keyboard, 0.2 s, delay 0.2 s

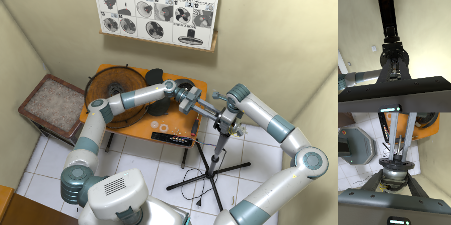R 231 1277 562, 1 100 0, 57 -1 82, 81. L 179 1271 599, 83 0 -56, 56 0 83, 26. Base. Camera 2259, -3 90 44, 100 3 0

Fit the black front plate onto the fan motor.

R> a1 w1 x10 L> d3 s2 x25
